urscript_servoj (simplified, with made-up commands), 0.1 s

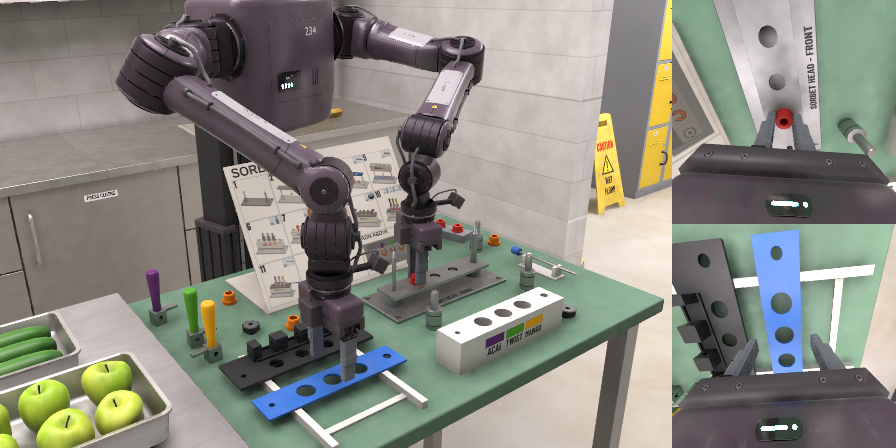R joints 93 50 -125 83 -58 5 -131, 502 -342 53, 0 0 -100, 97 -26 0, 74. L joints 81 10 -108 84 -70 -7 45, 437 -3 52, 0 0 -100, 87 -50 0, 23. Torso joints 850. Base. Camera 1066 -984 604, -61 71 -36, 77 64 -2
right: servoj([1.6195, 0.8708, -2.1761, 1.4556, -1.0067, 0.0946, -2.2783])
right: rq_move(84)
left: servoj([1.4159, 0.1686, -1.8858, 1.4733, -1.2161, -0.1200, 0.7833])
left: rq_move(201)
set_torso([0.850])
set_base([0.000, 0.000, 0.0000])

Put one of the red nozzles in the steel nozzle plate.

right: servoj([1.6192, 0.8699, -2.1760, 1.4551, -1.0071, 0.0949, -2.2780])
left: servoj([1.4155, 0.1709, -1.8870, 1.4722, -1.2144, -0.1187, 0.7794])
left: rq_move(171)
set_base([0.000, 0.000, -0.0003])
